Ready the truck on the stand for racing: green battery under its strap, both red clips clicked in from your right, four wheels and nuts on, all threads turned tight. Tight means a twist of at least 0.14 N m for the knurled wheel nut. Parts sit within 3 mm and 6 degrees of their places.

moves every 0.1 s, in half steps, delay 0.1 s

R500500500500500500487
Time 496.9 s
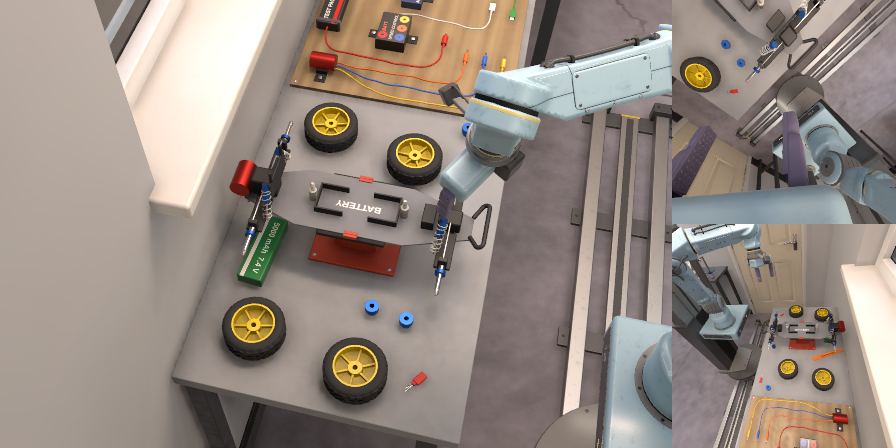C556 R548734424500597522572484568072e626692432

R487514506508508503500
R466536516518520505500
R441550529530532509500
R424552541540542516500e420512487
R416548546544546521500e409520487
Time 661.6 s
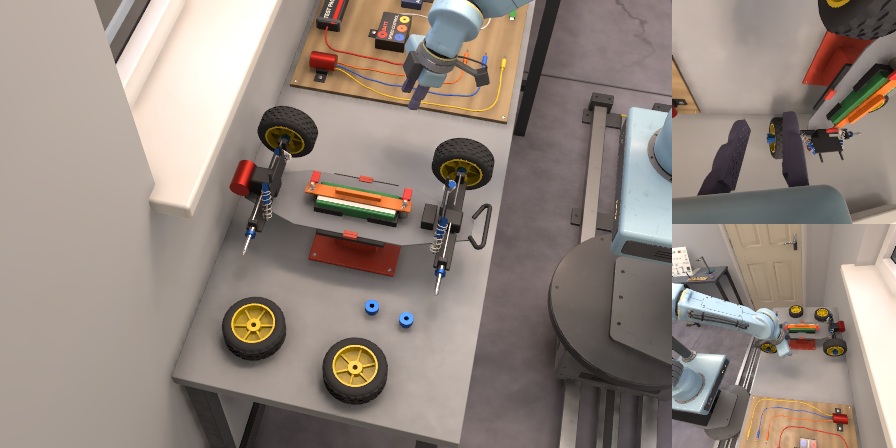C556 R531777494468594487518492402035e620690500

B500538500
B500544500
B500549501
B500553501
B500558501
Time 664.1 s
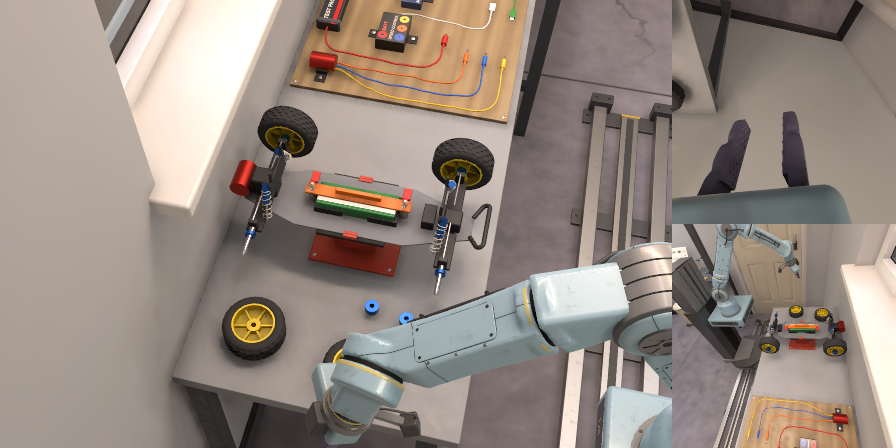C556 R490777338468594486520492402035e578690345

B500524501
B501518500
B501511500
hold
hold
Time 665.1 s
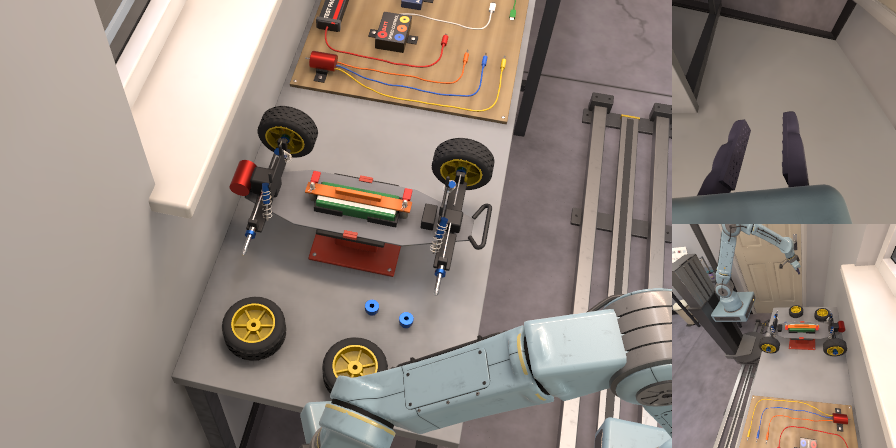C556 R487777330469594487521493403034e575691338

R482528596532456499500
R483530606536448500500
R484532612538444497500
R486534615538442494500
R486534611537442491500
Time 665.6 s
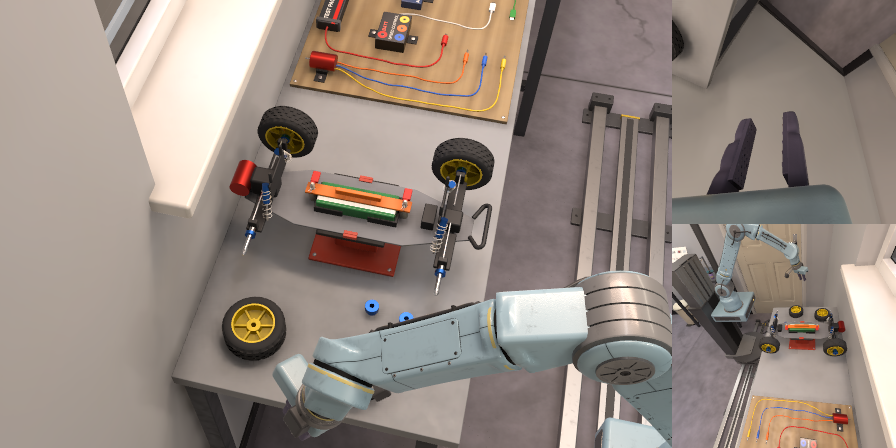C556 R483784354472596501558518421029e569695346

R487532607538444489500
R488532605538444487500
R487534607537442484500
R489536608534444482500
R488536605533444479500
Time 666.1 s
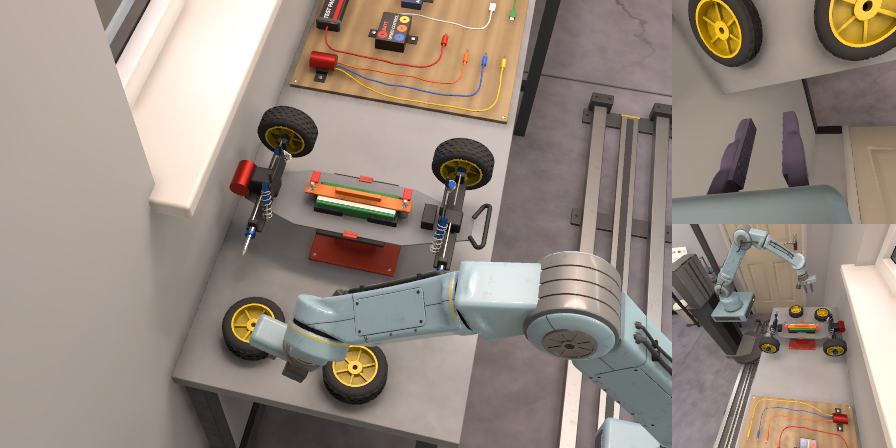C556 R479793384478595521592527472029e561704357

R487536607533444476500
R485534605534446474500
R486530594527452477500
R486522575520462480500
R492512548512478489500
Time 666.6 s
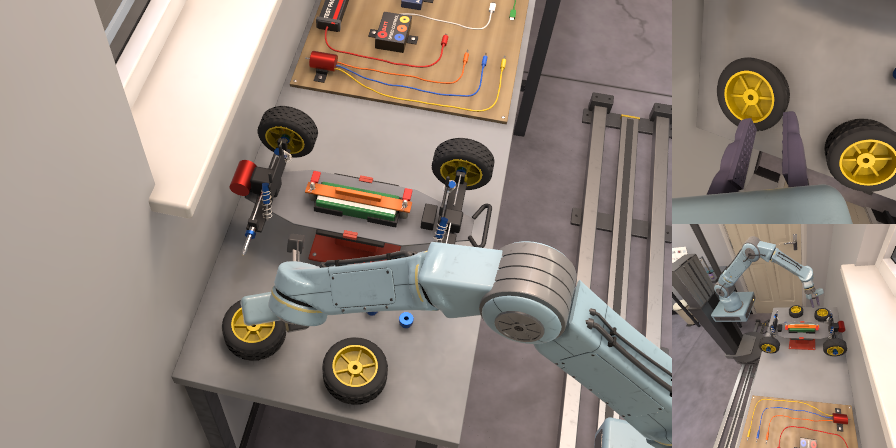C556 R476802411484591538596506526029e553717368

hold
hold
hold
R499512497
R498522496501500498500
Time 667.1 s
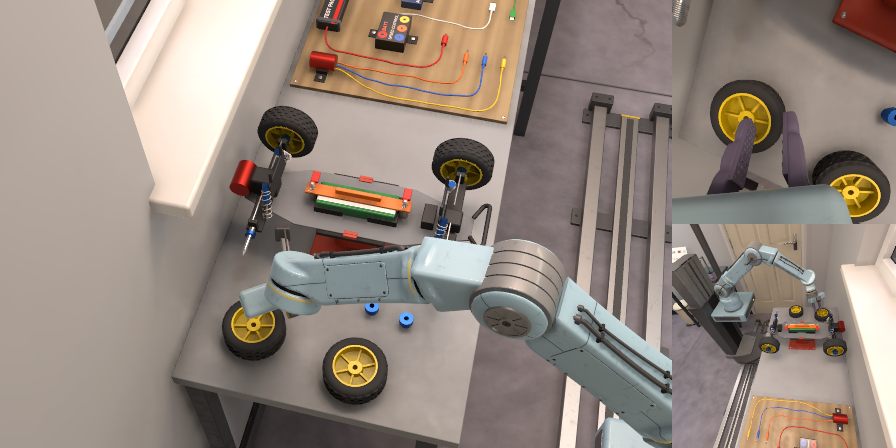C556 R475804417485590541593500535029e551720371

R496528495
R496524495
R498524496
R498526496500502500500
R498526496
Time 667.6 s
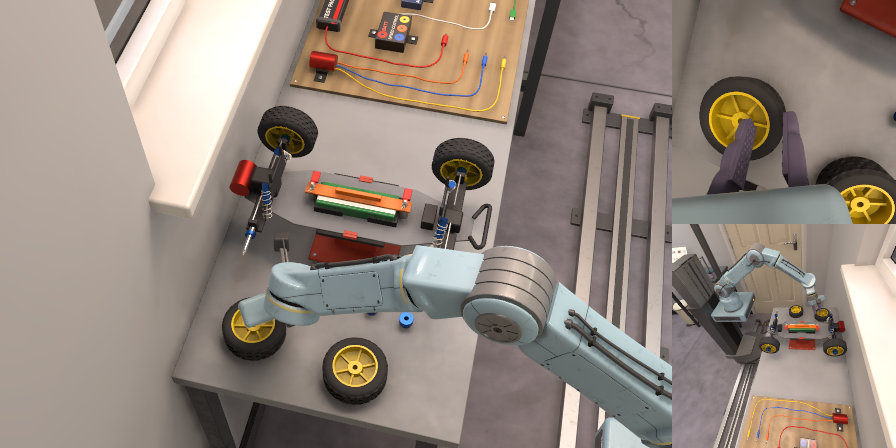C556 R474810416485590541593499536029e549723370

R499524497
R502524501
R500522500500500500483
R497514501
R496504499
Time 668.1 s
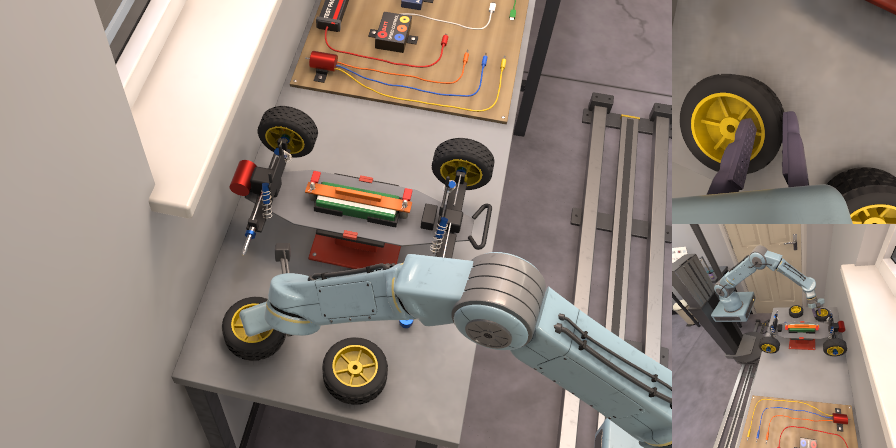C556 R474817416486590542594499535026e546727370

hold
R498500499
hold
hold
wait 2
R500488500
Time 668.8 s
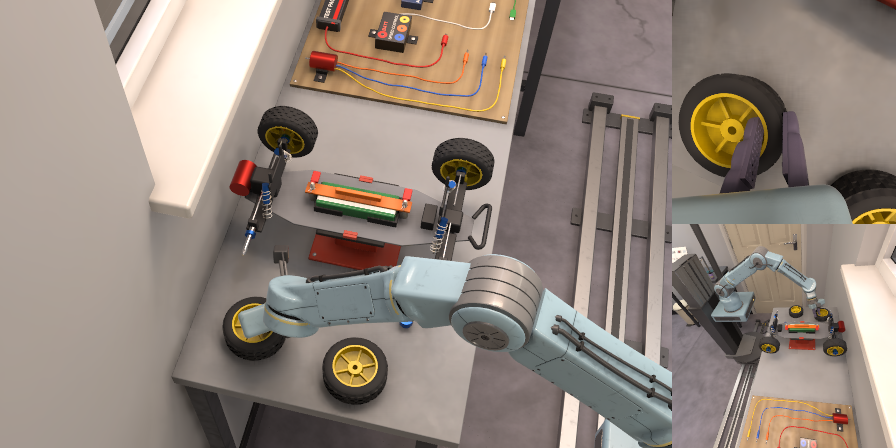C556 R474817416486590542594499535021e546727370

R498474499503498499500
R497452501517488497500
R493436500533478493500
R487426498548470486500
R481430500557466480500
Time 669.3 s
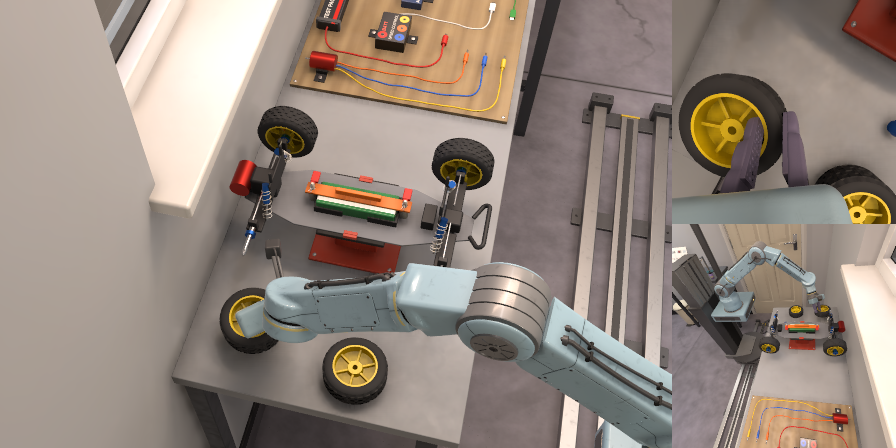C556 R473806416484582555589488544021e547723364

R478440500560466475500
R478446500561470473500
R477452502560474470500
R476456503561478466500
R476462508562484464500
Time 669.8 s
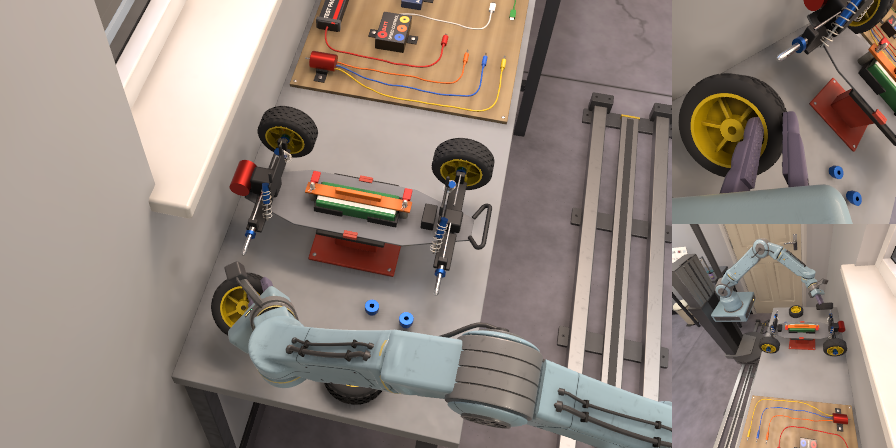C556 R467791416480547586566441547021e541724344

R476468508563488463500
R475472510561492462500
R475474512559496462500
R478478514552502465500
R481484511543504471500
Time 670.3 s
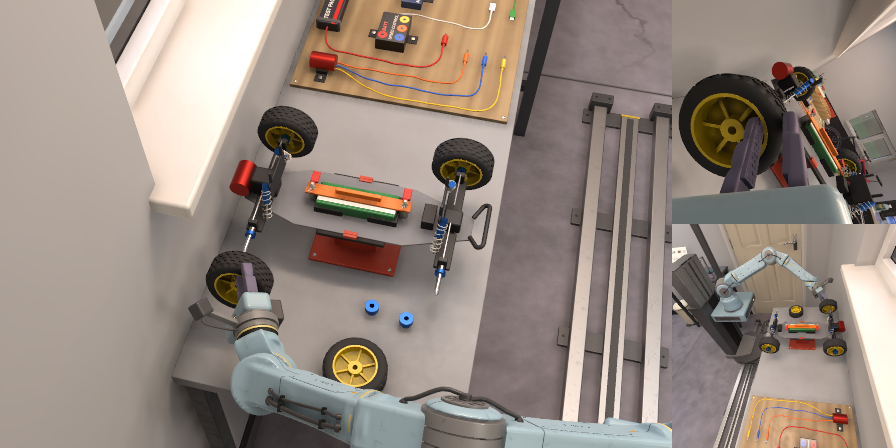C556 R459782419482497598531405503021e530745330

R488492507524502485500
R496498502508500496500
hold
hold
hold
hold
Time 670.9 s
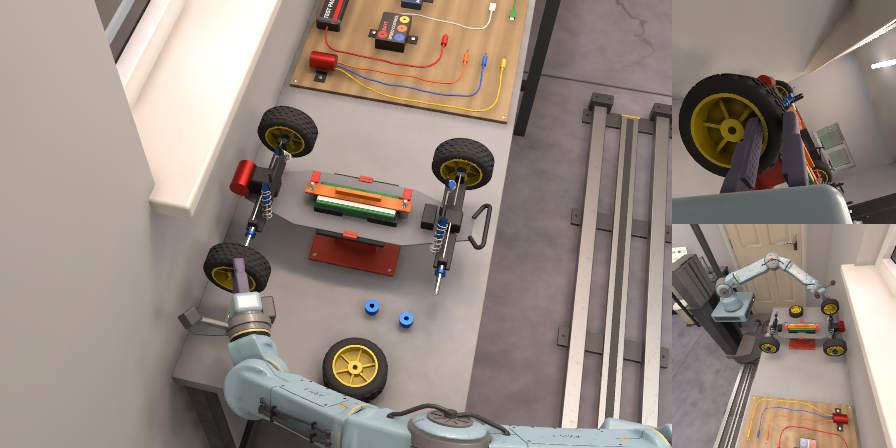C556 R458781420482488598524403493021e529751330

R502498501
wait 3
R501500503
R501500506
R502500508503500499500
R503500509
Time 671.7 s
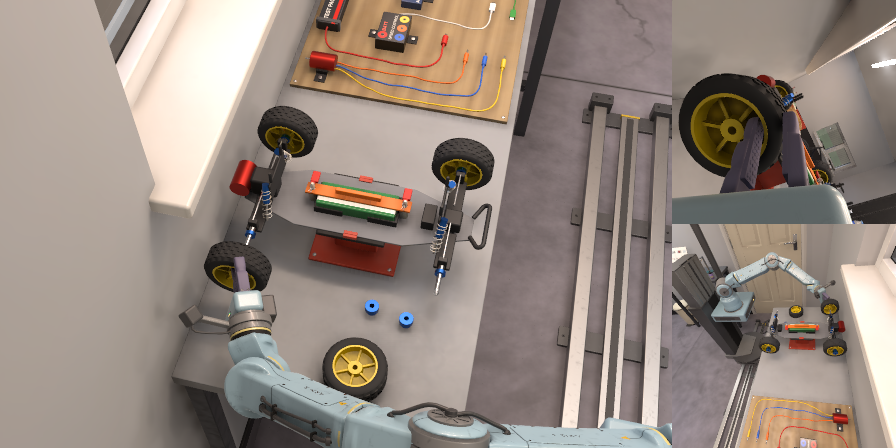C556 R458781421482488598524403493021e529751330

R502500511
R502500511
R503500509
R503500509
R503498509
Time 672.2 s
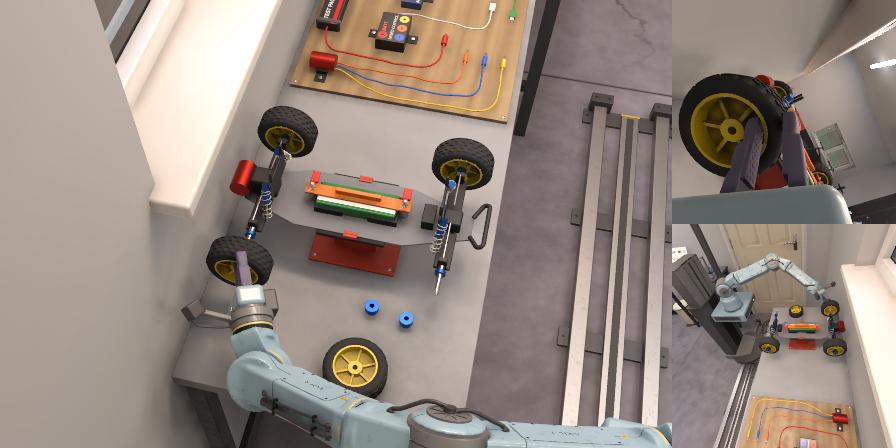C556 R459781424482487598524403492021e528751332

R502500511
R502500511
R502500511
R502500508
R503500509
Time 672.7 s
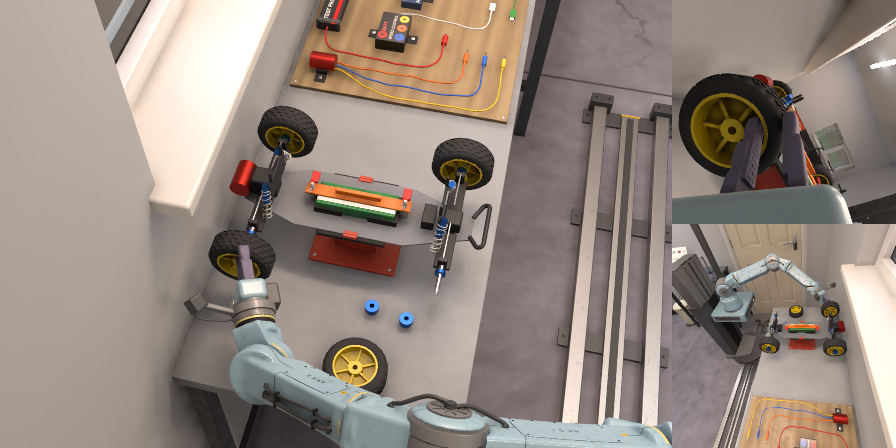C556 R460781426482487598524403492021e528751333

R502500511
R502500511
R502500511
R502500511
R502500511
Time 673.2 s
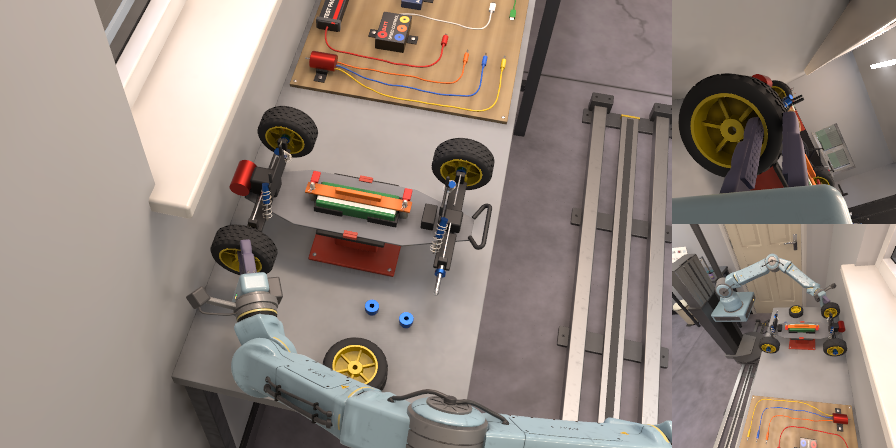C556 R460781429482487598524403492021e528751335

R503500509
R503500509
R502500511
R502500511
R502500511
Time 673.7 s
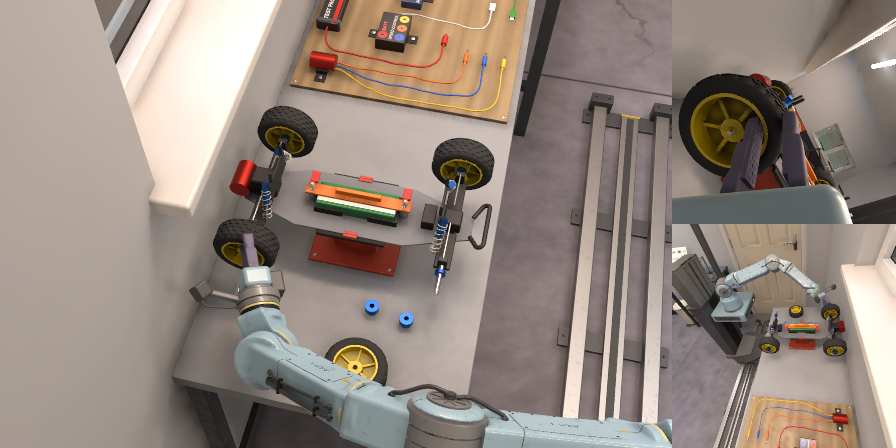C556 R461781432482487598524403492021e528752336

R502500511
R502500511
R504500512
R499500502500500500500
hold
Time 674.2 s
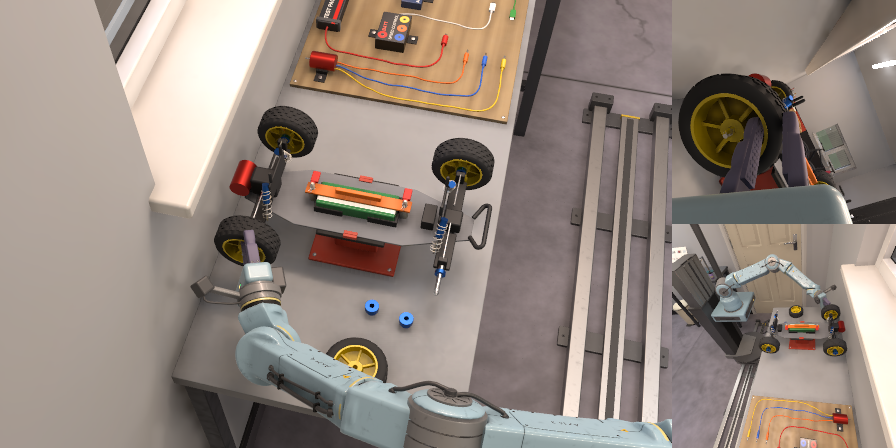C556 R461781433482488598524403492021e528751337

hold
hold
hold
R500500500500500500510
R500500500500500500508
hold
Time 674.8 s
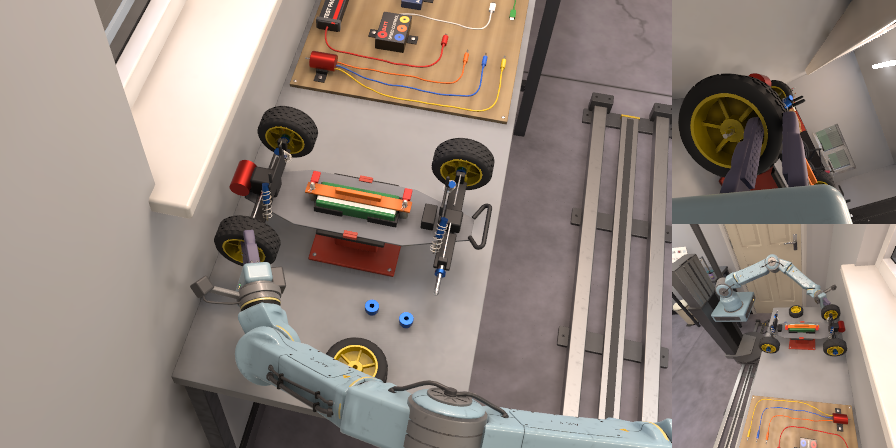C556 R461781433482488598524403492021e528751337

R499498497
R497496483
R492498468
R490500460
R489500462
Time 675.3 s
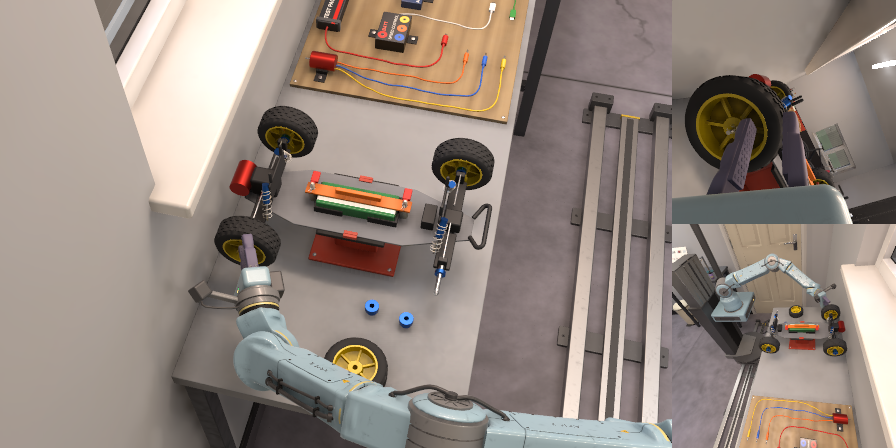C556 R461780430482488598524403492029e528751335

R494500477
hold
hold
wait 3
R498500499
hold
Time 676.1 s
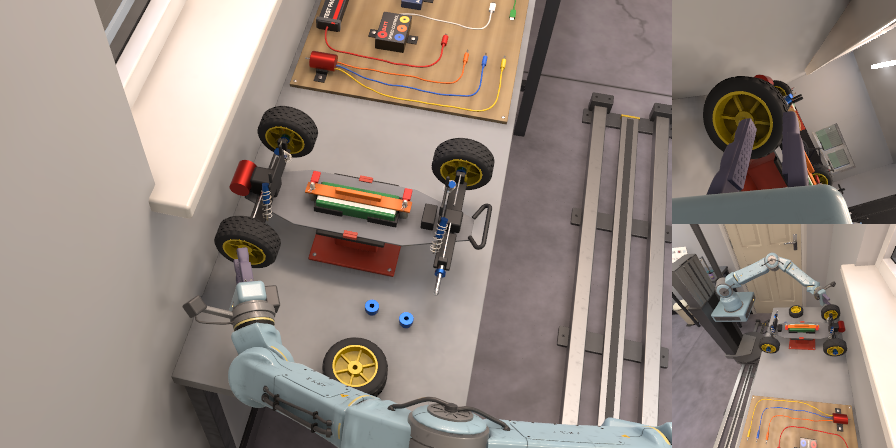C556 R459780425482488598524403492029e529751332

R499500497
hold
hold
hold
R521510497486500517506
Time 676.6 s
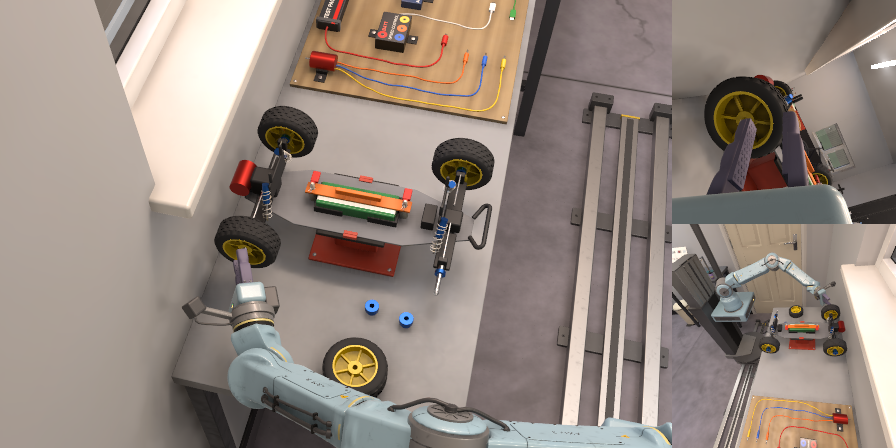C556 R459780424482488598524403492029e528751332

R544522495472500534500
R555524493461504548500
R555528493456508555500
R554526495455512557500
R552526494454516558500
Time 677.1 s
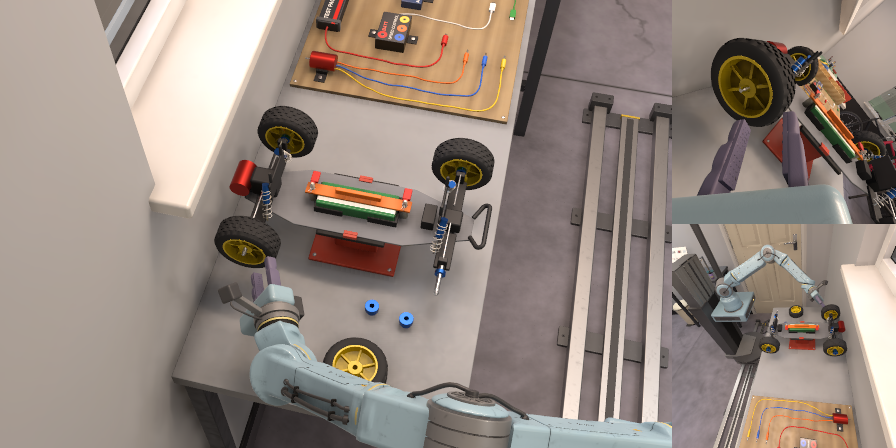C556 R471786423486511598559421518035e533738331

R548524493455520557500
R544524491456524555500
R544524491456528555500
R543522493459532552500
R542522492458536549500
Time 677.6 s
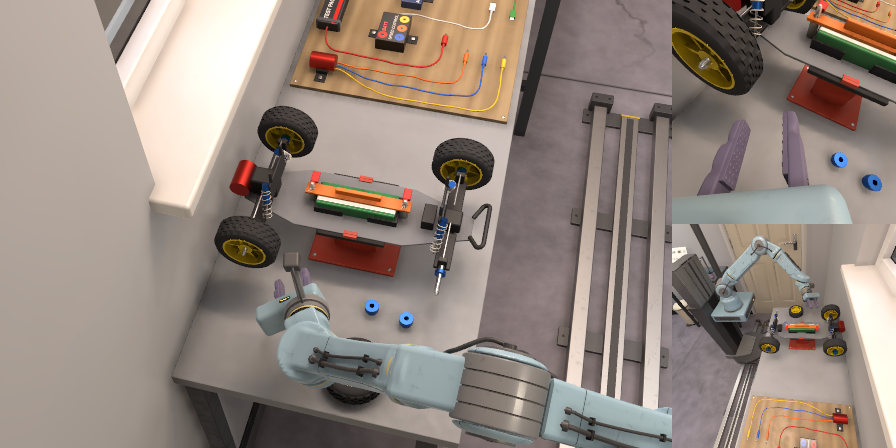C556 R484793420491545589593472523035e542722338

R540522490459540547500
R542520492460546546500
R540520490462548542500
R540520490463550538500
R541520489462552535500
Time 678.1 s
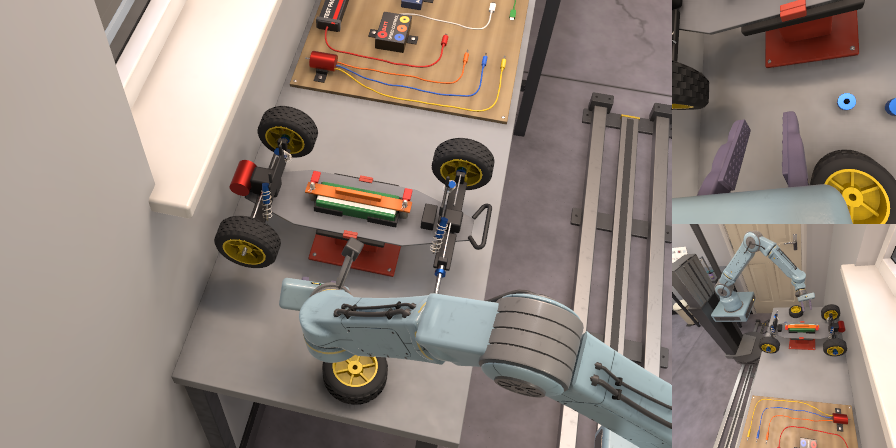C556 R495799418499572570597517484035e551712348

R543520490463556533500
R544520488466558530500
R542520487466560526500
R544520488467564521500
R547520488467564517500
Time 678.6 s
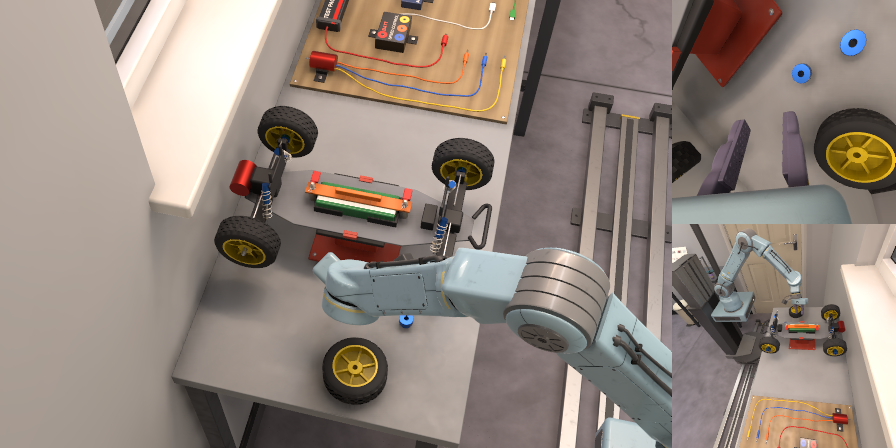C556 R507804415506591541566528430035e558707359

R549520487468566512500
R555520486470568509500
R555522486471566505500
R555522486473560501500
R548520489479548498500
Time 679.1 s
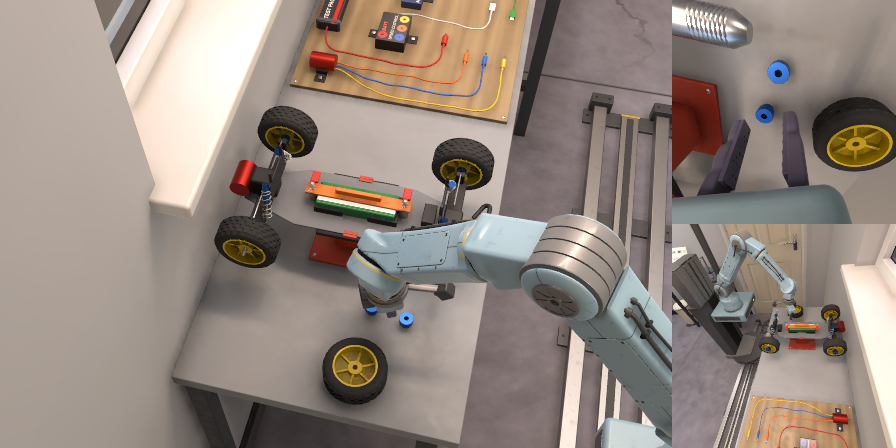C556 R521810411512599508508507401035e564706369

R530512494489528498500
hold
R500500500
R500500500500500500500
R500504500
R500524500
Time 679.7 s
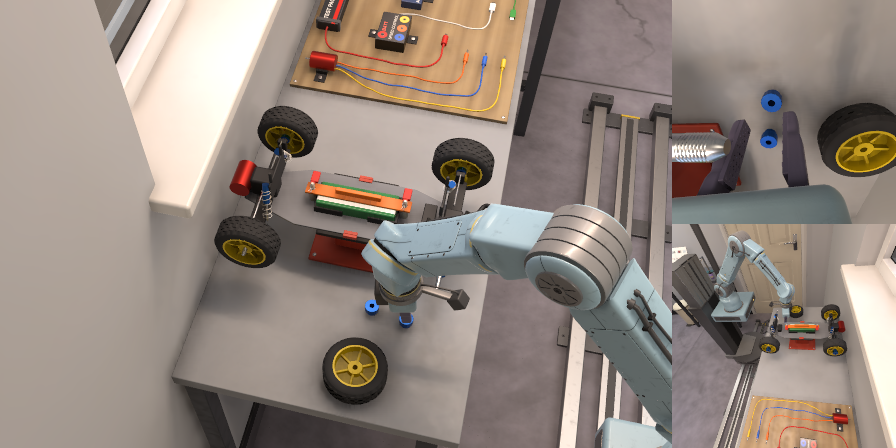C556 R526812409514599499490500400035e566706373

R501544498498500499500
R501542498
R500530500
R500524500
R500522500500500500483
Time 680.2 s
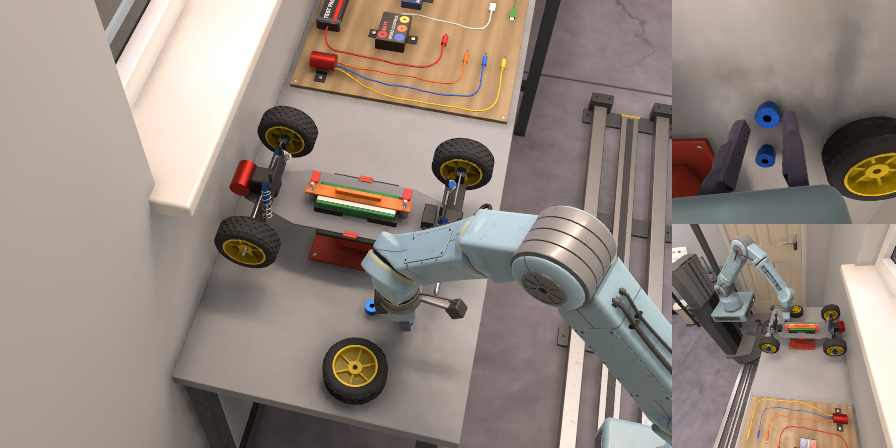C556 R526820409514599498490499400035e563710375

R502514504
R502504508
R500500507
hold
R500500500500500500492
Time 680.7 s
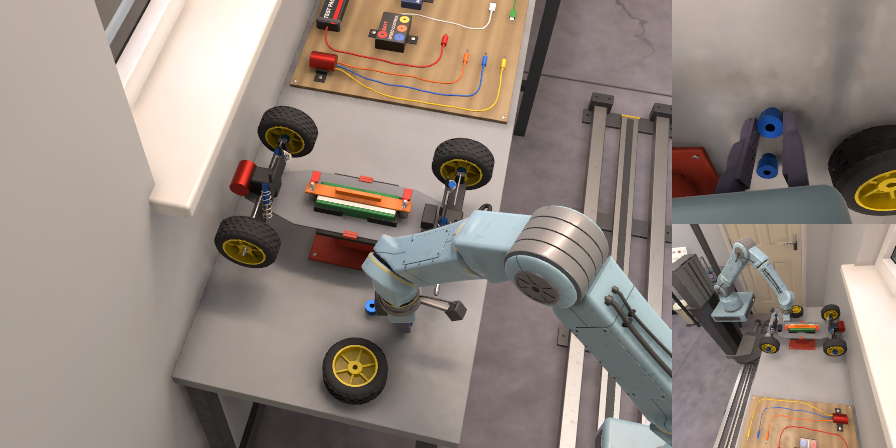C556 R526823410514599498490499400024e562712377

hold
R500498500
R500488500
R497476501503496499500
R491466503509482497500
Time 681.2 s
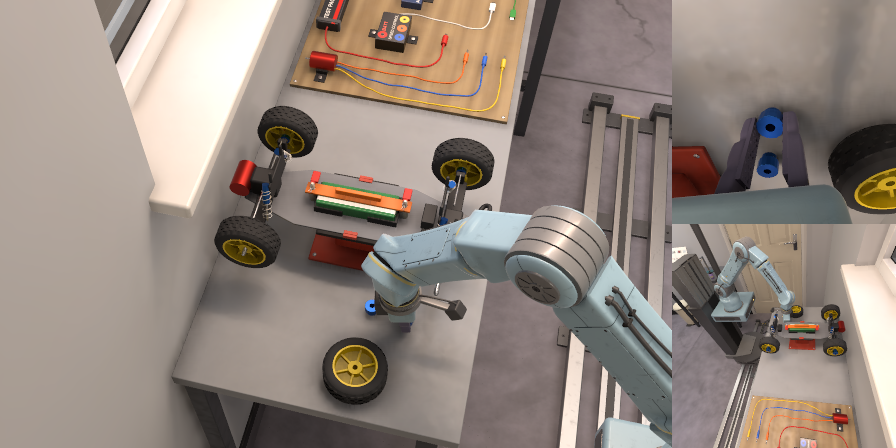C556 R526822410514599498490499400024e562711376

R482458505519466493500
R466454508527452489500
R448452509530444487500
R437458509530442479500
R431462510531444475500
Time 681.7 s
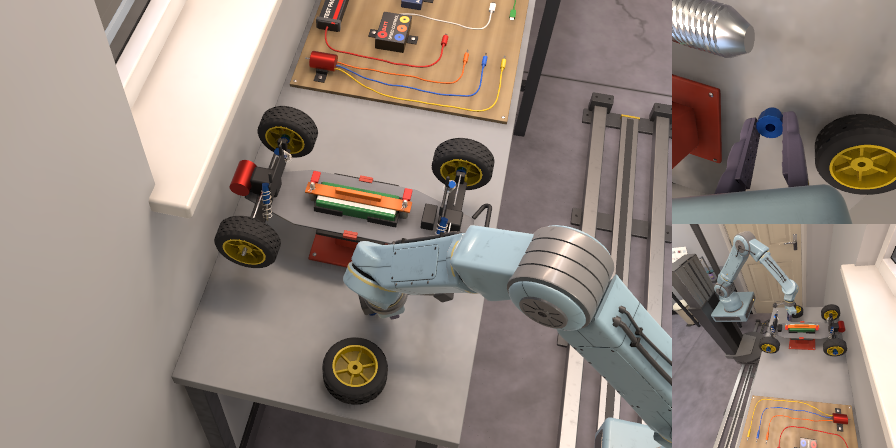C556 R519811412518596521525517405024e560708366

R428468510530446472500
R426470511531446468500
R426472511530448465500
R427474509530452462500
R426476511530454458500
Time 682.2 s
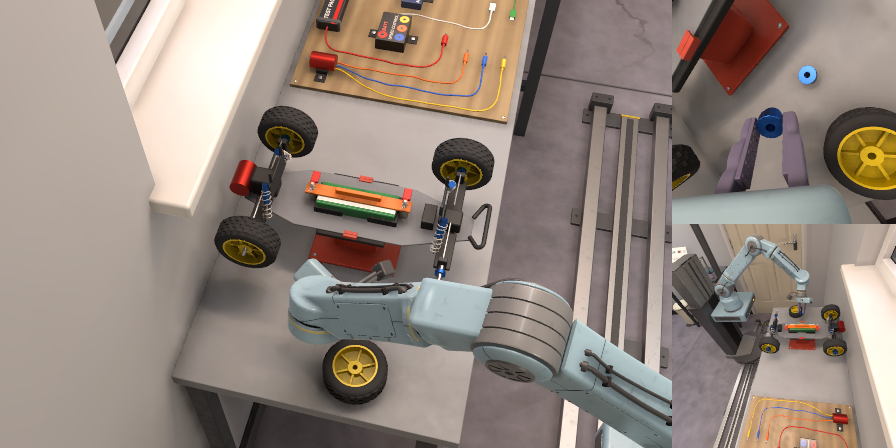C556 R500802415523579557573525436024e548716353

R427480512530456455500
R430480511529460452500
R431480510530464448500
R434484509531468446500
R436486510530470443500
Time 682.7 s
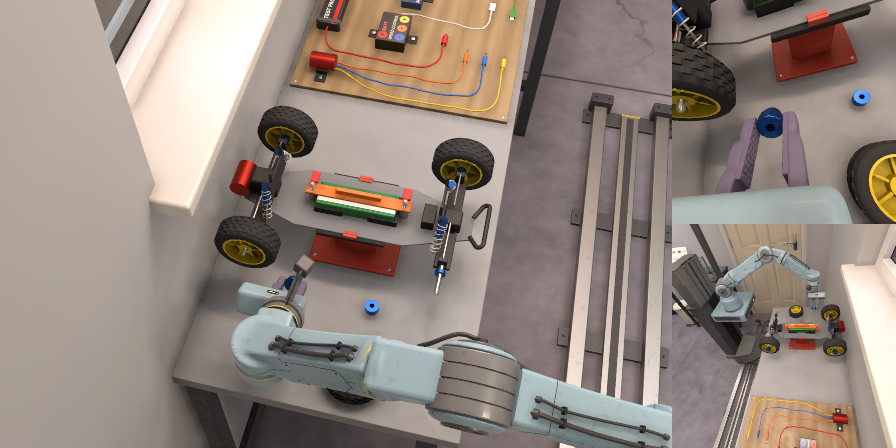C556 R480796418523549584597498474024e535735344

R439488512529476442500
R443490513529480442500
R448492516530484441500
R455492518530486441500
R466496518528492447500
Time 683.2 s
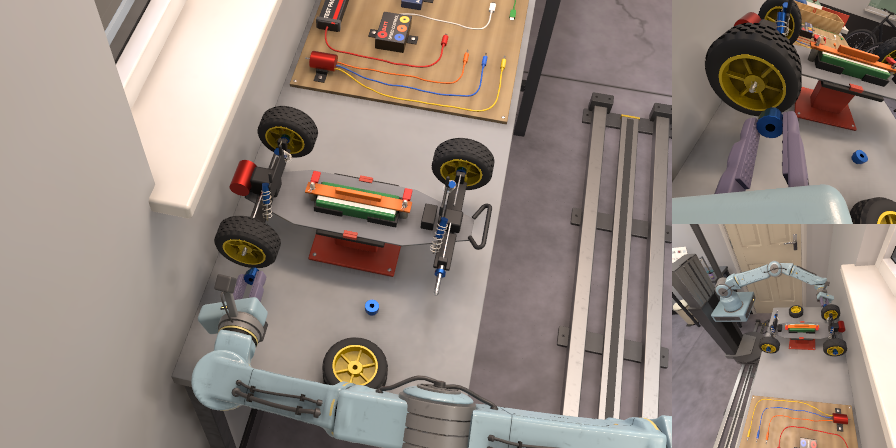C556 R464792421521512597586451488024e526762343

R479498517523496458500
R489500512512498474500
R497498505
hold
hold
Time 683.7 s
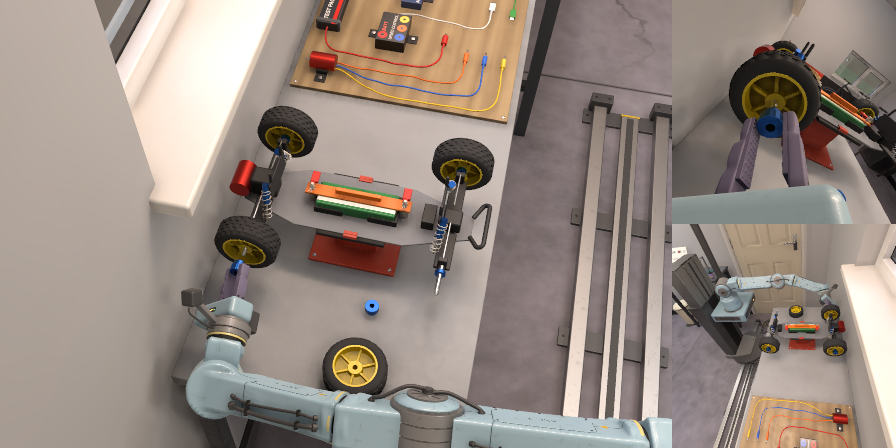C556 R459792424517490598568429482024e526778349

hold
hold
R501500503
R501500506502500501500
R502500508
R502502508
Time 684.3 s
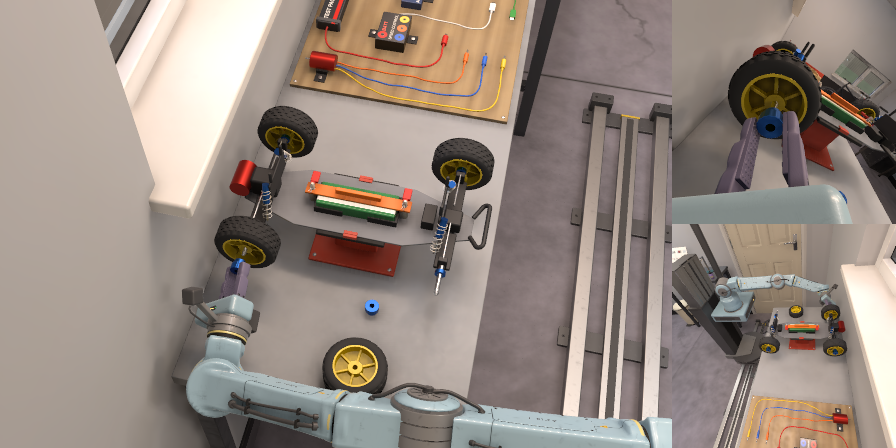C556 R459792425517490598568429481024e526779349

R503500507
R503500507
R502498508
R503500509
R503502509
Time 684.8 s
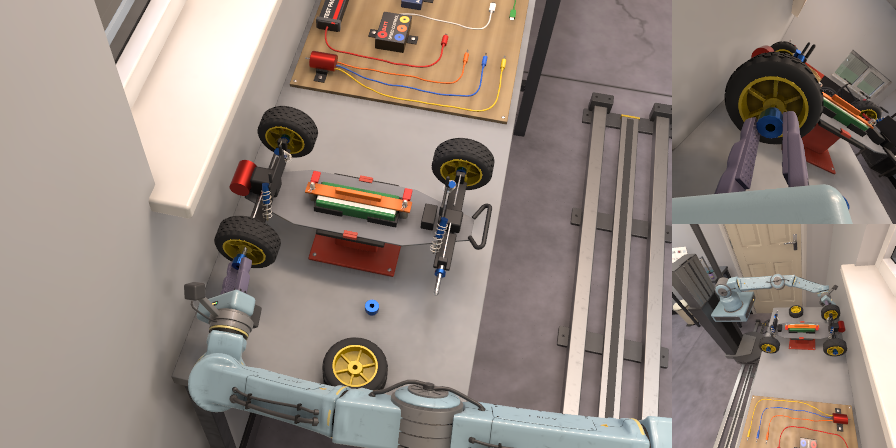C556 R459792427517490598568429481024e526778350

R502500508
R502500508
R502500508
R502500508
R503500509
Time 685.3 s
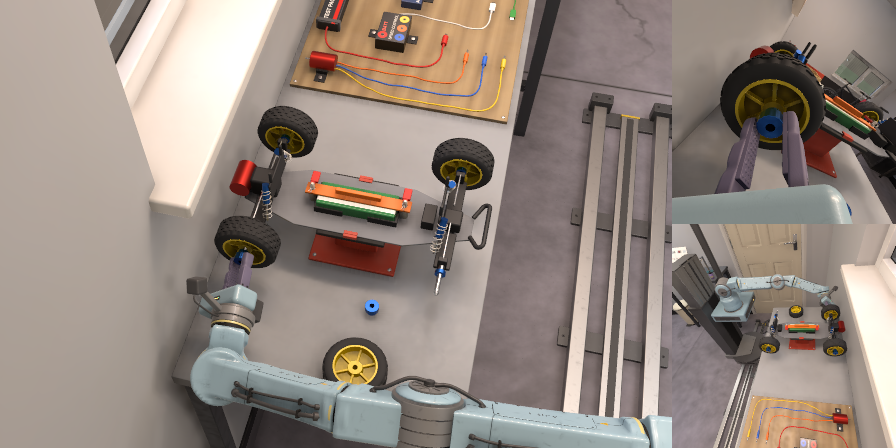C556 R460792430517490598568429481024e526778351

R503500507
hold
hold
R502504504505502539490
R505508503507502579500
R505510503509500595500
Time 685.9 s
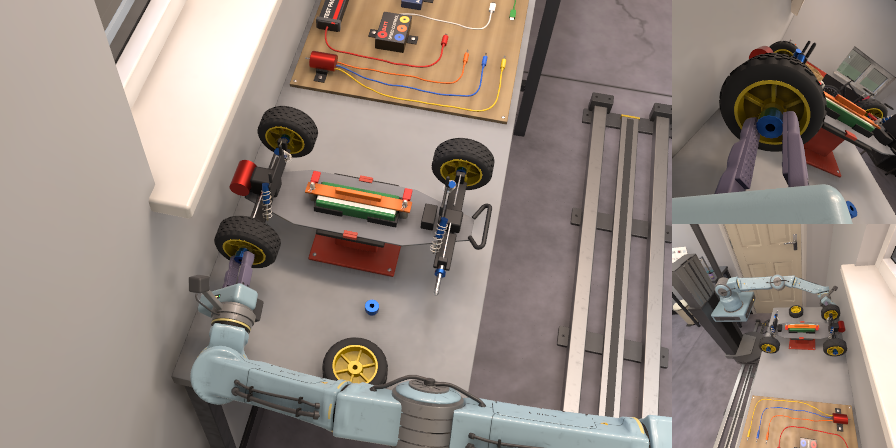C556 R460792430518491598576438480024e526780353

R503510502511498596500
R502510504510496590500
R499508504509494580500
R498508503511494582500
R498508503515494589500
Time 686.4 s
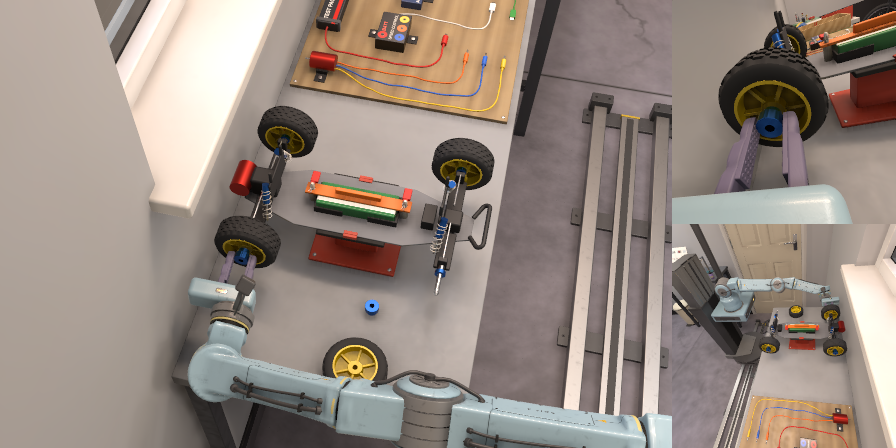C556 R461795430521498598597515480024e527782355

R495508504516496595500
R495508504516496595500
R495506504516494595500
R493506503518494596500
R493504503515496596500
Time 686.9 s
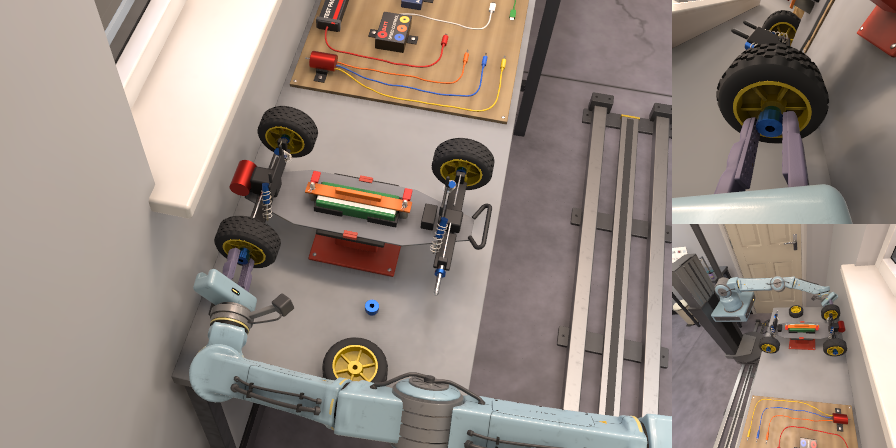C556 R459797431517500599552585491024e526780353

R493502503513496597500
R493502503513494597500
R493500503513496597500
R493498503510496598500
R494498501505496597500
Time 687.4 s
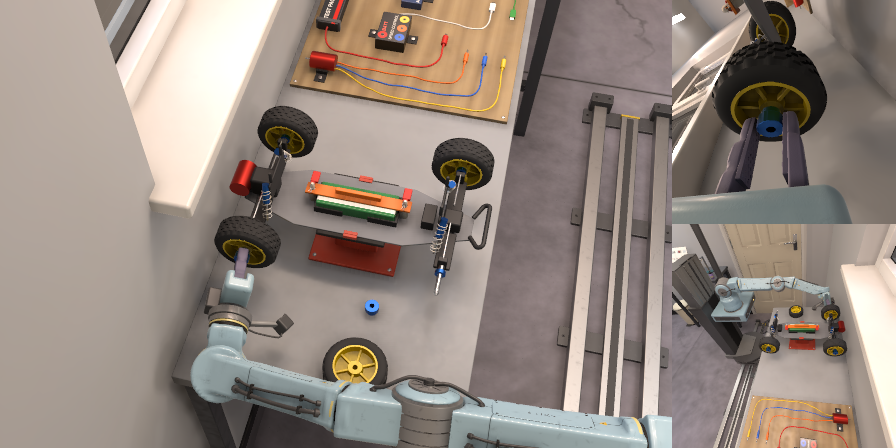C556 R457797431511498599459591507024e526782354

R494500501502494573510
R496504499498496528509
R498510499495498478500
R503512499491502437500
R507514500488504413500
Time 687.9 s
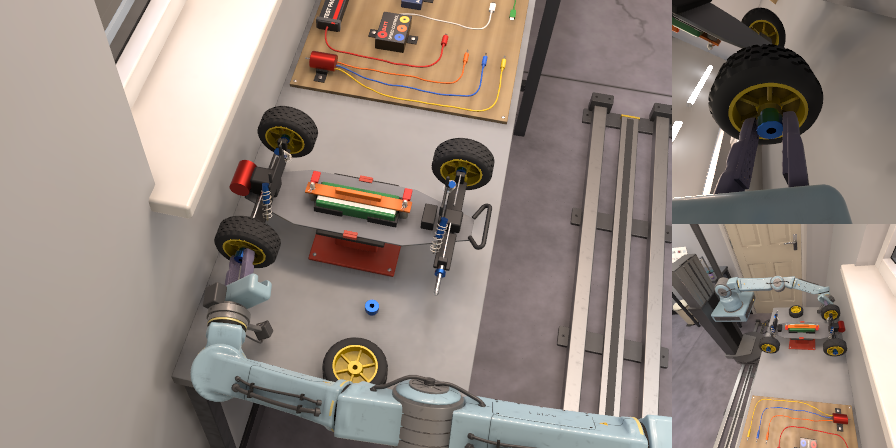C556 R456796431509498600433574507024e526780353

R512506501489506409500
R511500498489506409500
R510500499489508409500
R513498499488508406500
R513498499485506406500
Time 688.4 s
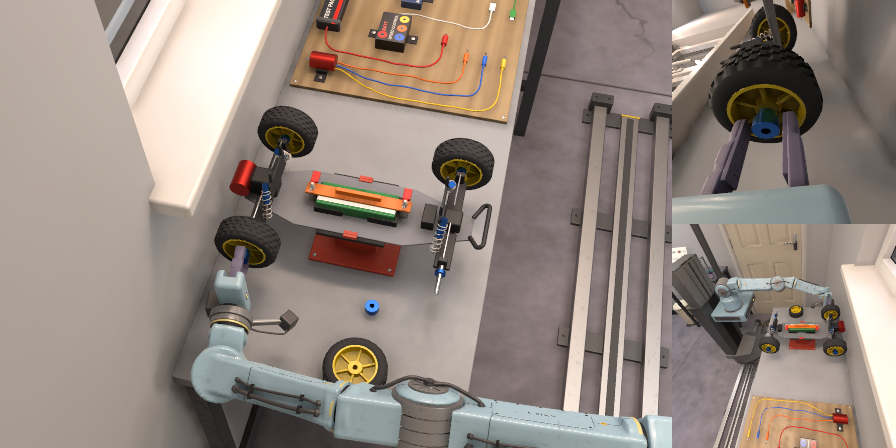C556 R458798431515500599510600499033e526782354

R511492495484506408500
R509492497485506411500
R508492498481506409500
R507490500480504410500
R506488499480504407500
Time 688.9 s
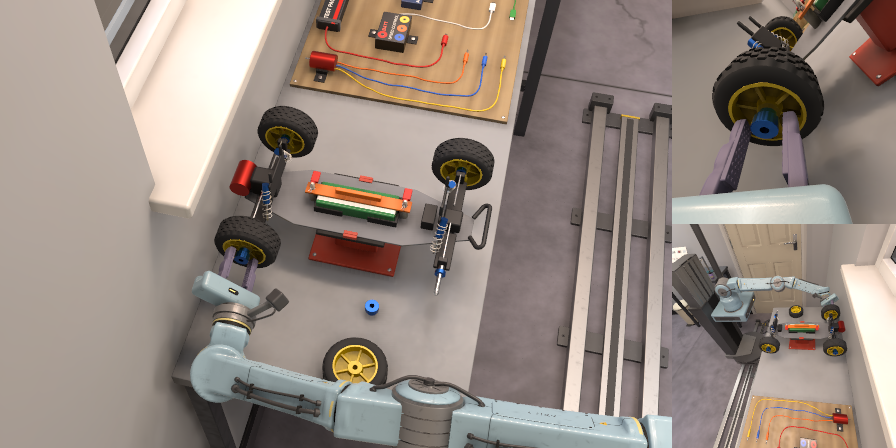C556 R461796430520499598581556483033e526780353

R501488498480502407500
R500486500479500405500
R497486501481500406500
R494486501481498406484
R493494503483496424500
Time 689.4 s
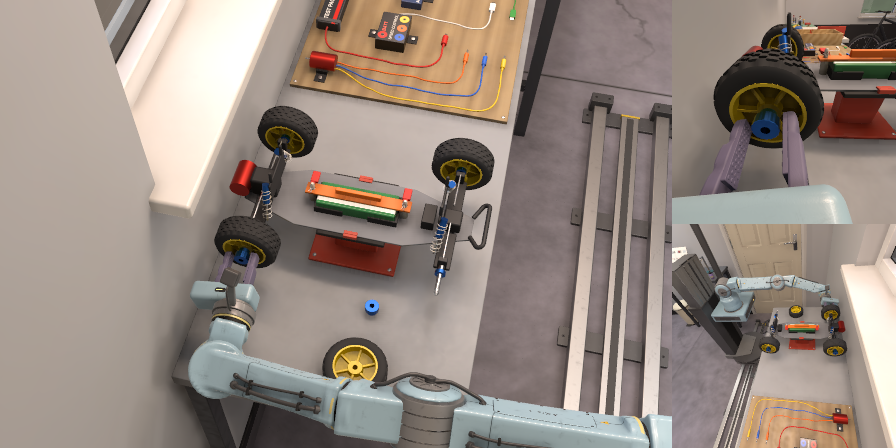C556 R462793430522499598593470479033e526779353

R493496500490496457500
R497504501501498506500
R502506501512500558500
R503510499518500589500
R502512501518500596500
